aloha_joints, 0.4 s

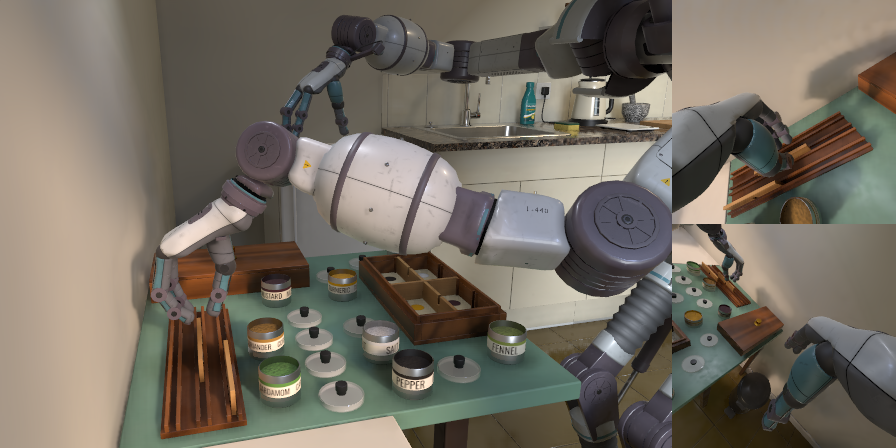R joints 83 81 -49 115 80 -62 14, 659 -417 1052, 1 0 -100, 94 34 1, 119, tips 21 -14 152, 30 130 154, 6 130 155. L joints 81 16 -43 70 24 -74 34, 955 85 858, -1 -1 -100, -100 -1 1, 17, tips 21 -39 153, 33 -76 154, 9 -76 155. Torso joints 442. Base. Camera 940 857 1196, -23 -93 -28, -97 25 -1
[1.408, 0.281, -0.748, 1.228, 0.427, -1.289, 0.585, 0.14, 0.021, -0.039, 0.153, 0.033, -0.076, 0.154, 0.009, -0.076, 0.155, 1.449, 1.414, -0.858, 2.011, 1.400, -1.089, 0.239, 1.00, 0.021, -0.014, 0.152, 0.030, 0.130, 0.154, 0.006, 0.130, 0.155, 0.442, 0.000, 0.000, 0.000]

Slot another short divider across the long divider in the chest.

[1.402, 0.274, -0.753, 1.207, 0.408, -1.260, 0.588, 0.14, 0.022, -0.039, 0.153, 0.033, -0.077, 0.155, 0.009, -0.076, 0.155, 1.449, 1.413, -0.857, 2.010, 1.402, -1.087, 0.238, 1.00, 0.021, -0.014, 0.152, 0.030, 0.130, 0.154, 0.006, 0.130, 0.155, 0.442, 0.000, 0.000, 0.000]
